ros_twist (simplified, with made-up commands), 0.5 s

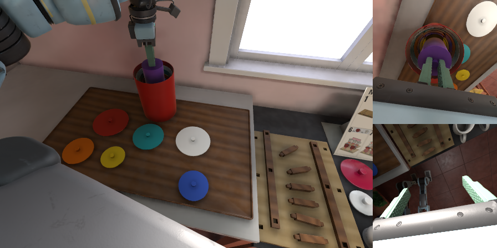R 328 -302 317, 0 0 -100, 1 -100 0, 110. L 612 336 240, 0 0 -100, -86 -50 0, 13. Base. Head 24 52. Camera 201 31 543, 56 25 -79, 41 -91 0

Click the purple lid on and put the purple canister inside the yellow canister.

right_twist: {linear: {x: 0.000, y: 0.000, z: 0.000}, angular: {x: 0.00, y: 0.00, z: 0.00}}
right_gripper: {position: 0.110}
left_twist: {linear: {x: 0.002, y: 0.000, z: -0.086}, angular: {x: 0.00, y: 0.00, z: 0.00}}
left_gripper: {position: 0.010}
cmd_vel: {linear: {x: 0.000, y: 0.000}, angular: {z: 0.000}}
head: {pan: 0.00, tilt: 0.00}
